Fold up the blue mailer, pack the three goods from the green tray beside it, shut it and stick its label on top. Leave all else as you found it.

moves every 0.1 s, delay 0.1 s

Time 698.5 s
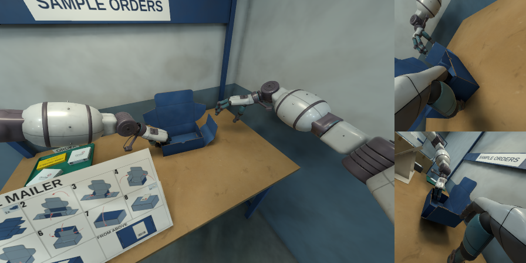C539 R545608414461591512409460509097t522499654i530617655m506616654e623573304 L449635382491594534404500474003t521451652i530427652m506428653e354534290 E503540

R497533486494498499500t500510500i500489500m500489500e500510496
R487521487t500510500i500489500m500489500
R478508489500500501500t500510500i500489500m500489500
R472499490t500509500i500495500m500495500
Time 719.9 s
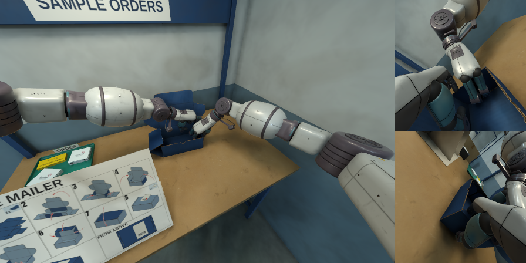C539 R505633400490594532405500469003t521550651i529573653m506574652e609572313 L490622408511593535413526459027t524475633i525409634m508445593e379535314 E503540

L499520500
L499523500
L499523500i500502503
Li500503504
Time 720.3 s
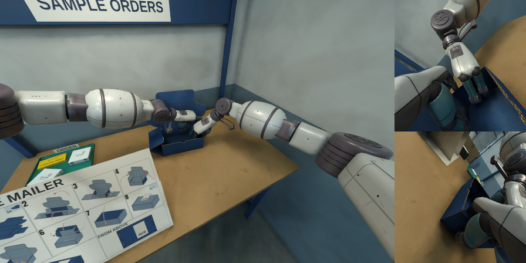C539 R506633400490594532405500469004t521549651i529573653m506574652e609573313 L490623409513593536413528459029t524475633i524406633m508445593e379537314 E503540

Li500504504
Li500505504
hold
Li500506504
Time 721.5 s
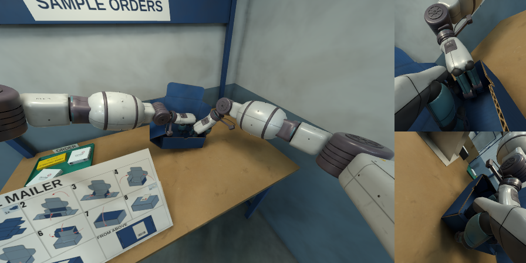C539 R505633400489594532405500469004t523548652i529573653m507572651e609573313 L489627408510593534412525459025t524475633i525414637m508445593e379538315 E503540

R499510500 L500505501i500495499
Li499495499
R499510500 Li499495499
L500503501i499495499
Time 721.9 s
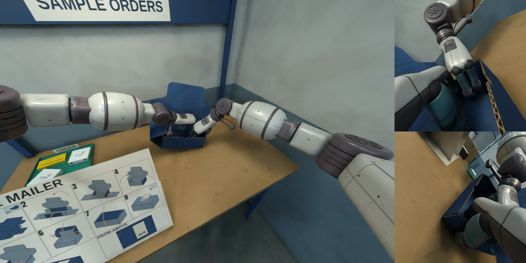C539 R505633400489594532405499469004t523548652i529573653m507571651e609573313 L489628408510593534412524459026t525475633i525411635m508445593e380538315 E503540

hold
Li499496500
Li499496500
hold
hold
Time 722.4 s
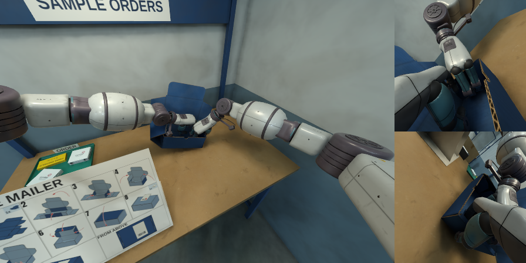C539 R505633400489594532405499469004t523548652i529573653m507571651e609573313 L489628408510594534412524459027t524475633i525409634m508445593e379538315 E503540

R499509500t504527488m500497499 L500490501
R499507500 L499478500i500496501e496483497
R499505500t503527488i500484494 L495468498498501501500
R500504501 L490467494496501503500i500501500
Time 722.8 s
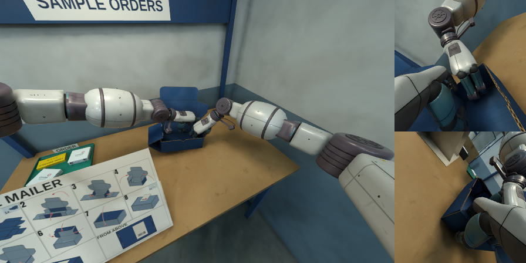C539 R505632399489594532405499469003t521551651i529574653m507574652e609573312 L488620407510594533412523459029t524475633i525406635m508445593e378532313 E503540

Rt504523490i500482493m500493497 L484463490494501505500i500502500
L481466486492501506500i500503500
L486477490494500504500
L494493496497500502500
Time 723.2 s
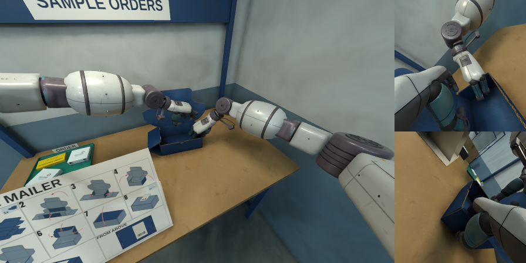C539 R505632399489594532405500469003t521551651i529574653m506574652e609572313 L481607402504597526410515458028t525475633i525408635m508445593e373525309 E503540

L500501500
hold
hold
Lt516491504i500491503m500500507
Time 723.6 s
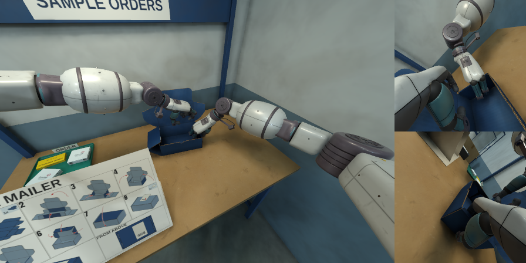C539 R505632399489594532405500469003t521551651i529574653m506574652e609572312 L481607402503597525410514458027t525475633i525409635m508445593e373524308 E503540

Lt545469501i501465510m498486539
Lt560444487i506435499m497433561
Lt546427467i509433486m498380534
Lt508425457i510452476m500381492
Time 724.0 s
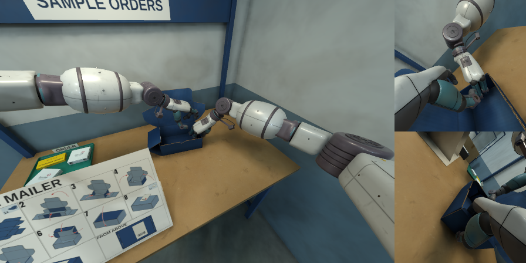C539 R505632399489594532405500469003t521551651i529574653m506574652e609572312 L481607402503597525410514458039t587424624i529346638m505383656e373524308 E503540

Rt505522491m500492497 Lt486448467i508478484
Lt489477483i505495496m501484488
Lt494498501i502521514m500510508
Lt500514515i496584521m500563527
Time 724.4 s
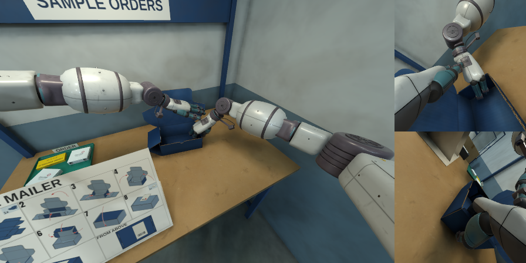C539 R505632399489594532405500469003t521550651i529574653m506574652e609572312 L481607402503597525410514458030t579375592i537331627m506319634e373525309 E503540

Lt490528527i493616480m501617498
Lt475538528i494593442m501616448
Lt472529520i497540438m500571430
Lt478516507m500519452
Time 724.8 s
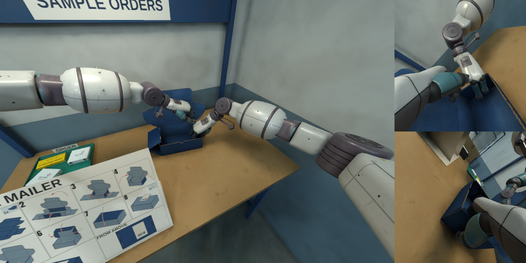C539 R505632399489594532405500469003t521550651i529574653m506574652e609572312 L481607402503597525410514458000t556410623i530448589m507449601e373525308 E503540

Lt491506501
Lt497505501m500500492
Lt500503501m500499494
Lt500508507i500506514m500499496
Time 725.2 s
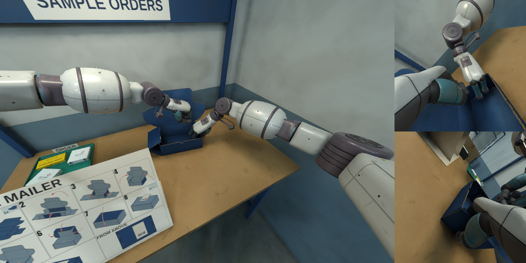C539 R505632399489594532405500469003t521550651i529574653m506574652e609572312 L481607402503597525410514458000t549418626i530448580m507451582e373525308 E503540

Rm500491496 Lt495528521i500499549m501498502
Lt485562530i498464572m501497508
Lt478572520i494424561m501498509
R502503501 Lt479561506i496427528m501499507
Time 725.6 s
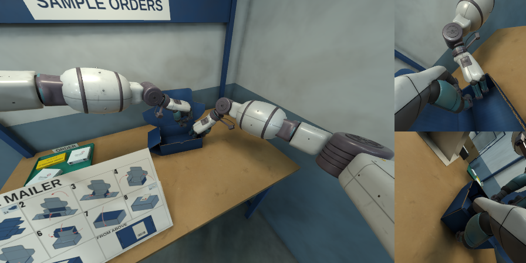C539 R505632399489594532405500469003t521550651i529574653m506574652e609572312 L481607402503597525410514458021t537474656i529417653m508448587e373525309 E503540

Lt485540496i494458501m500498505
Lt491519496i496484496
Lt495509498m500498502
hold
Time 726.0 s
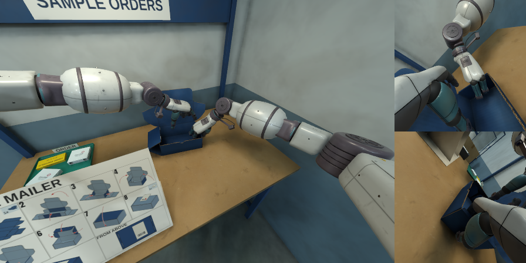C539 R505632399489594532405500469003t521550651i529574653m506574652e609572312 L481607402503597525410514458083t522513652i522372653m508446592e373525308 E503540

hold
L501500502499500503500t500494501i500509502
L502500503498500506500t500490501i500512502
L503499503497501508500t500488501i500514501e515486510
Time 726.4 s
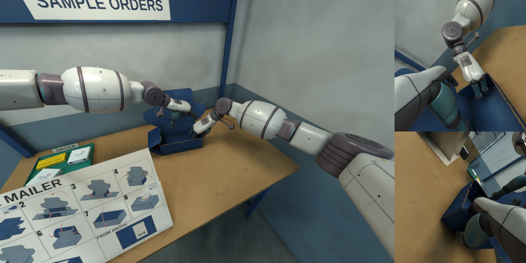C539 R505632399489594532405500469003t521550651i529574653m506574652e609572312 L482607402500597524410510458076t522508653i522379654m509446593e375523310 E503540

L502499503497501508500t500489500i500512500
Rt506521491i501481493 L503498503497500508500t500489500i500511500
L502500503497500508500t500489500i500510498
L503499503497501508500t500490499i500510492
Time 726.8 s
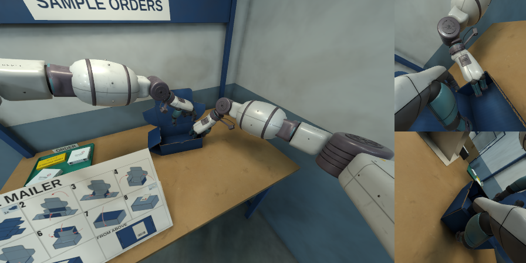C539 R505632399489594532405500469003t522550651i530574654m506574652e609572312 L482607403489597519409498459054t522494653i522394654m509446593e381519313 E503540

L503499503497501508500t500490493i501510487
L503499503497500508500t502488485i503509483
L502499503497500508500t502489482i501504492
L503500502497501508500t501495489i501504494
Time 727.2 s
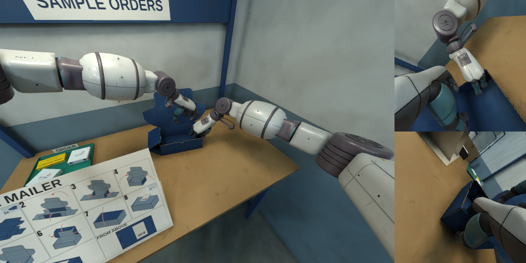C540 R505632399489594532405500469003t522550651i531574654m506574652e609572312 L482606404479597515409487460032t524479640i524407637m509446593e388516317 E503540

L503499503497501508500t501496494
L503499503497500508500t500494497i500503499m500500499
L502499503498500508500t500500499i500500499m500500501
L502499503498501508500t500501501i501502499m499500500e519490507
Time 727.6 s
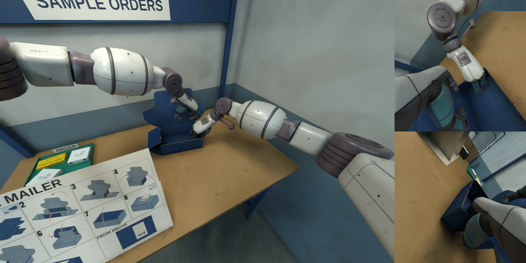C540 R505632399489594532405500469003t522550651i531574654m506574652e609572312 L483606404468594512411475461026t524473633i524409636m509446592e395513320 E503540

Rm501491495 L503499503497501508500t500497500i501506497m500500498
L503499503497500508500t500500499i500499500m500500499
L503501502497500508500t500500499i499498501m500500501
L502500503497501508500
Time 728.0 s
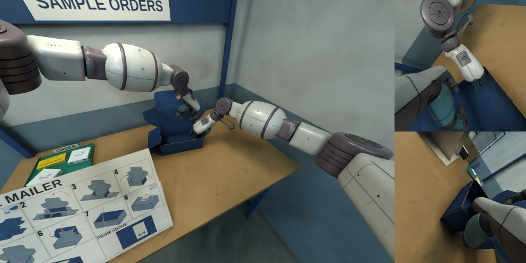C540 R505633400489594532405500469003t523550651i531574654m506573652e609572312 L483606405458591508414464463026t524474633i525410635m508446592e402511323 E503540

L504501502497501508500m500500501
L504505503498500507500
L505508503498500506500
L504510503
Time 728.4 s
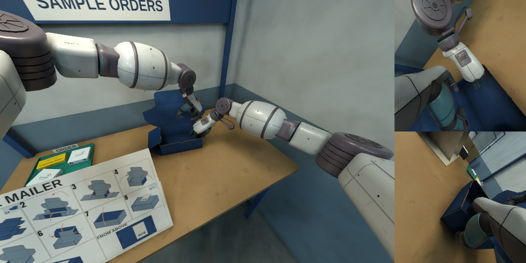C539 R505633400489594532405500469003t523550651i531574654m506573652e609572313 L484607406450586505418454465027t524475633i525409635m508446593e410511326 E503540

L504511502500501502500
L503511501e507502503
L503511501500500500500
L502507501
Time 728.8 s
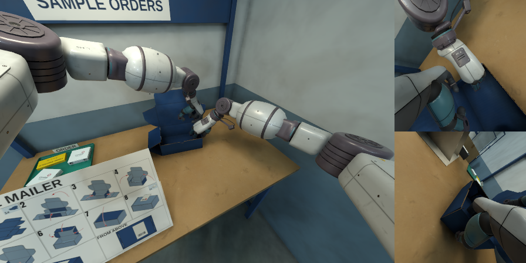C539 R505633400489594532405500469003t523550651i531574654m506573652e609572312 L486611407448585505419453466027t524475633i525409635m508446593e413512327 E503540

R501504500
hold
hold
Rt505521492i498481492 L500505500
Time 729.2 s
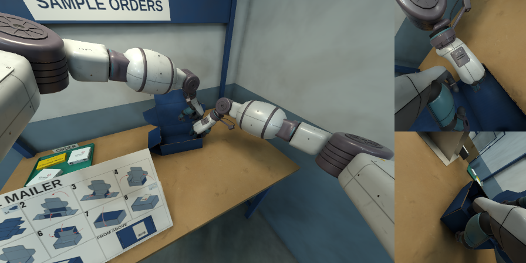C539 R505633400489594532405500469003t523550651i531573654m506573652e609572313 L486612407449586505419453466027t524475633i525409635m508446593e413513328 E503540

L501509501
L500511501
L500510501
L500510500
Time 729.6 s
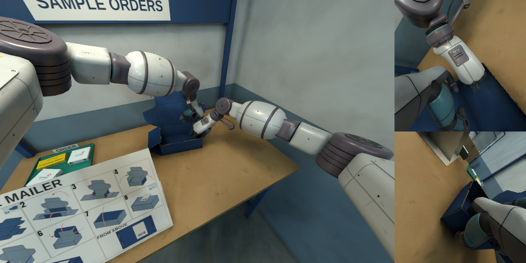C539 R505633399489594532405500469003t522550652i528573653m506573652e609573313 L486615407449586505418454466026t524475633i525410635m508446593e413515328 E503540

L499512500
L498515500
L498517500i499496501
L497520499i499494502e508505504
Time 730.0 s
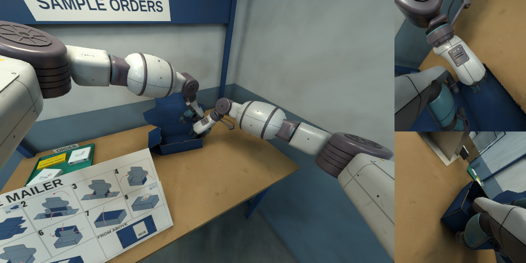C539 R505633400490594532405500469003t522550652i528573653m506573652e609573313 L487616408451587506417456465025t524475633i525414633m508446593e412516329 E503540

L497521499
L497521499i498491504
Li498489504
Li498488505
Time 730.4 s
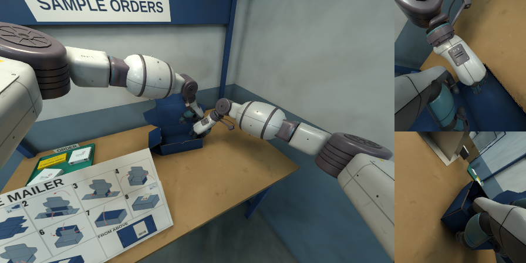C539 R505633400490594533405500469003t521550652i528573653m506573652e609573313 L487617408453588507416458465024t524475633i526415633m508446593e412516329 E503540

Li498486505
Li498485505
Li498485505
Li498485505
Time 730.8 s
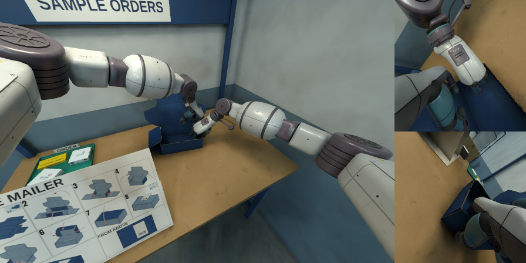C539 R505633400490594533405500469003t521549652i528573653m506573651e609573313 L487616408454588507416459465025t524475633i525413634m508446593e411516329 E503540

Li498485504
hold
Li498486503
hold
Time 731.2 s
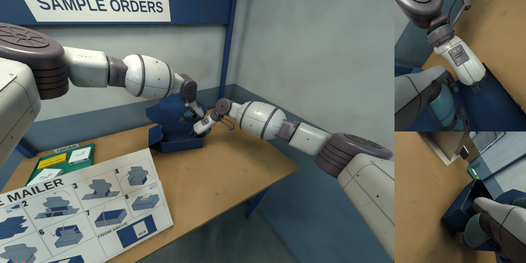C539 R505633400490594533405500469003t522549652i528573653m506572651e609573313 L487616408454589508416460465028t524475633i524408635m508446593e411516329 E503540

Rt507518493i501485494m500494497
Rt506513495i501489496m500496498 Li499491503
Rt504510497i501491497m500497499 Li499494503
Rt503509497i500493497m500499499 Li499496503
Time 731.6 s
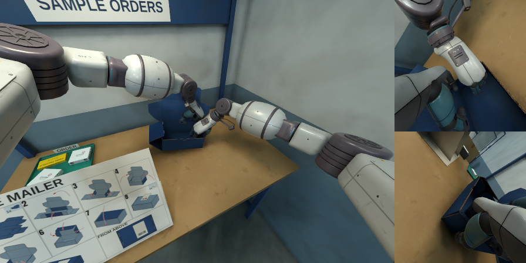C539 R505633400490594533405500469004t523547652i529573653m506571651e609573313 L488616408455589508415460465030t524475633i524403636m508446593e411516329 E503540

Rt502508498i500494498m501500500 Li500498502
Rt502507498i500495499m500501501 Li500499502
Ri501496499 Li500499502
L493522500i500498502
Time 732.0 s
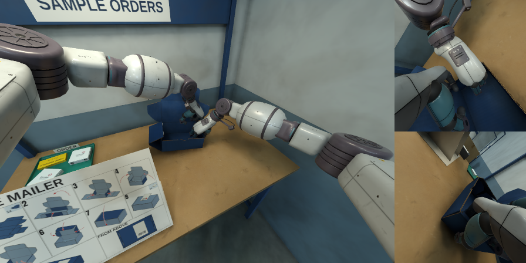C539 R505633400489594533405500469006t523547652i529573654m506573652e609573313 L487616408455589508415460465027t524475633i524408636m508446593e411516329 E503540

Rm500499500 L494524500i500496501
Rt501506499 L495525499
Rt501505499 L496526499
L496527499i498489504
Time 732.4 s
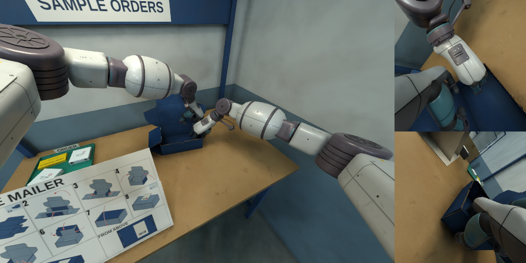C539 R505633400490594533405500469006t522548653i530574654m506573652e609573314 L487617408454589508416460464024t524475633i525415634m508446593e411517329 E503540

Ri500495499 Li498487504
Li498486504
Li498484505
Li498483505
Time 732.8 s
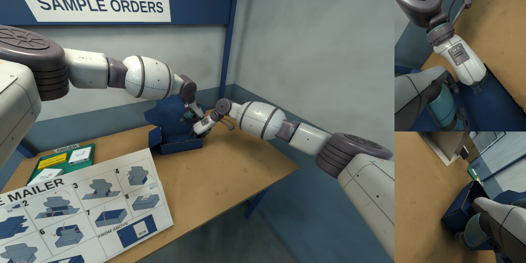C539 R505633400490594533405500469006t522548653i530574654m506573652e609573314 L487617409455589508415460464024t524475633i525415634m508446593e411517329 E503540

Li498483505
Li498482505
Li498483504
L495523499i498483504
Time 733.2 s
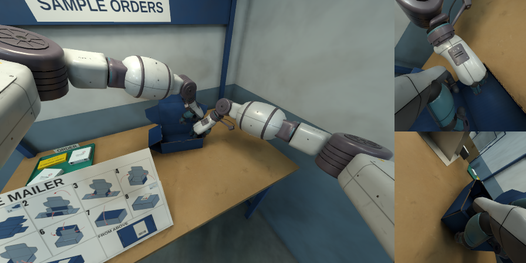C539 R505633400490594533405500469006t522547653i530573654m506573652e609573314 L487617409456589508415461464027t524475633i525410635m508446593e410517329 E503540

L495514499
Rt502507498m500499500 L494503499
Rt502508498m500501502 L494494500i499495502e512489501
L494484499498500504500i500500501e502485497
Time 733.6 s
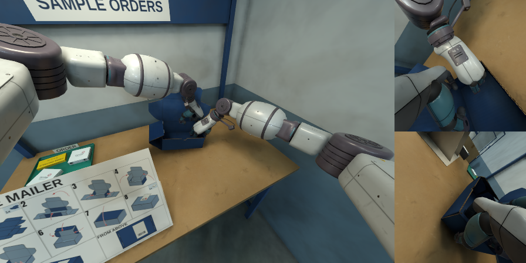C539 R505633399489594532405500469006t523547653i530573654m506572652e609572312 L486615407452588506417457465033t524475633i523397638m508446593e410515327 E503540

L491473494500499495500i501504500e479485489
Ri499494498m500498499 L488471491501498490500i502510498
L491484493501499492500i501510497
Li501507497
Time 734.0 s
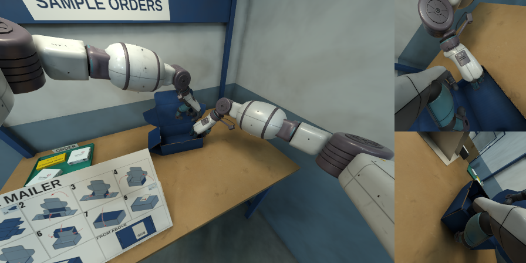C539 R506633400490594532405500469005t523547653i529573654m506574654e610573313 L483605404461592507413466464029t524475633i524406637m508446593e401511323 E503540

hold
Li500501499
hold
hold
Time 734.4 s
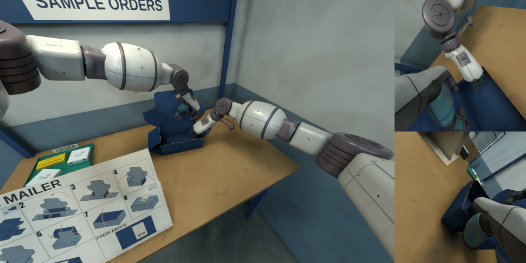C540 R505633399489594532405500469005t523548653i529573654m506573653e609572312 L483605404461592507413466464027t524475633i525408635m508446593e400511322 E503540

L498501499
hold
hold
hold
Rt500507498
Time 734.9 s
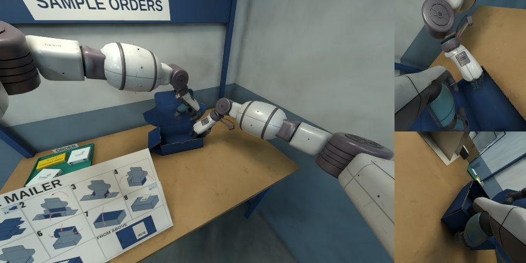C540 R505633399490594532405500469005t523547653i529573654m506573653e609573312 L483605404461592507413466464027t524475633i525408635m508446593e400511322 E503540

Rt500508497m500497499 L499501499
R499502500500501500500t501517494i500488496m500494498 L493497494500500495500
Rt503528488i500481493m500491496 L486491488501500490500
R498503501500502500500t503528488i500480492 L479487483502499486500
Rm501491496 L479486482503499484500e450507472
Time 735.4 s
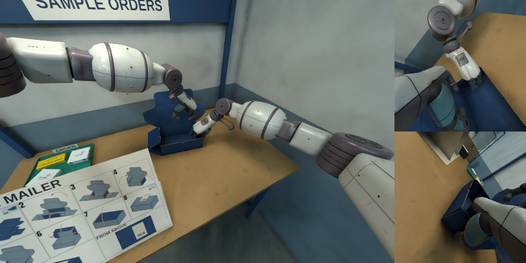C540 R505633399490594532404500470003t523548653i529572654m506572653e609573312 L479602400471595508410476463027t524475633i525408635m508446593e388513316 E503540

Rt503528488 L479488482502500484500
R499503501500501500500 L480488484502500484500
L477492484502500485500
L475494485502500485500
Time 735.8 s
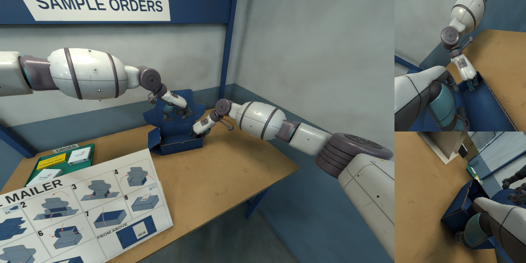C539 R505634400490594533404500472003t522548653i529572654m506572653e609573312 L471598393493599513407498462027t524475633i525408635m508446593e369519304 E503540

L471497485503500485500e458524464
L469501487503500484500e460525461
L466505489504500485500e464531462
Re500498501 L463510491504500485500e467535461
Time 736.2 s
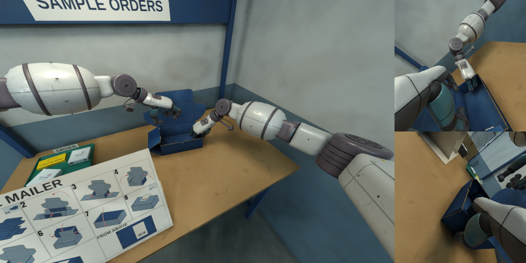C539 R505634400490594533404500472003t522548653i529572654m506572653e609573312 L460597387513597518409519463027t524475633i525408635m508446593e353529289 E503540

R500503500 L461514491504500486500e469537459
L460513493505500486500e475533462
L461516493505500486500e478533462
L462515494505500487500e482529465
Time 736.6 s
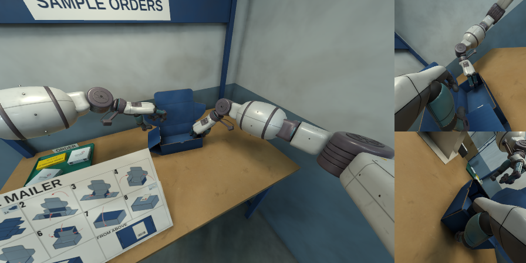C539 R505633400490594533404500472003t522548653i529572654m506572653e609572313 L445601384531592525415539465027t524475633i525408635m508446593e342542272 E503540

L473511496503500491500
L488506499
L499502501
hold
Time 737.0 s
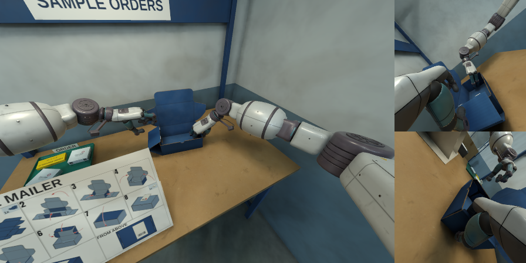C539 R505633400490594533404500472003t522548653i529572654m506572653e610572312 L438604382539588528418547466027t524475633i525408635m508446593e340547266 E503540

hold
hold
hold
L501500501
hold
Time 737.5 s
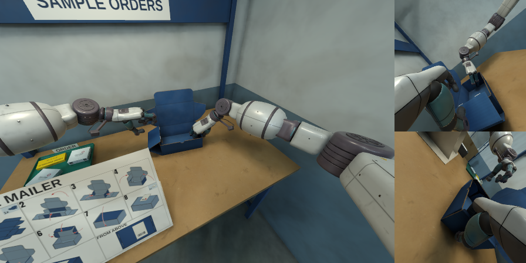C539 R505633400490594533404500472003t522548653i529572654m506572653e609572313 L438604382538588528418546466027t524475633i525408635m508446593e340547266 E503540

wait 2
Li500500501
Lt501504507i500493510m500499509
Rt504528488i500482493m500490495 Lt501517517i501480518m499493532
Lt500529519i502468517m497462555
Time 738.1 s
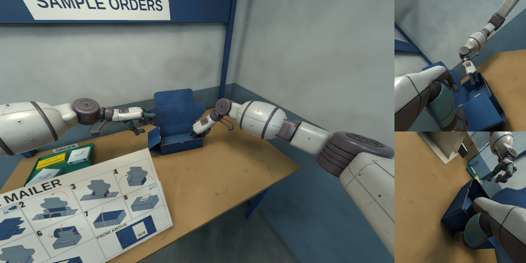C539 R505633400490594533404500472003t522548653i529572654m506572653e609572312 L438604382538588528418546466032t524477637i524404642m508446598e340547267 E503540

Lt498533511i505472508m499436549
Lt498522502m501434528
Lt498510499i503495499m498459507
Lt498504499m499481500
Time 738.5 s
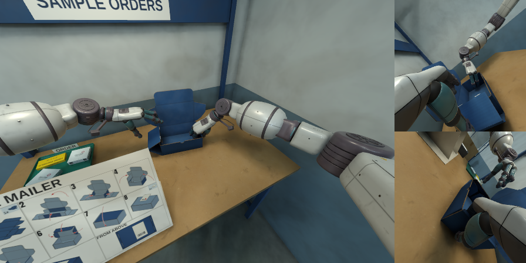C539 R505633400490594533404500472003t522548653i528572654m506572653e609572313 L438604382538588528418546466115t523511653i529371654m507381655e340547267 E503540

Li501499500
hold
L499505501500501499500t500497501i500503501m500503500
L498515502501501498500t500493501i500506501m500508500
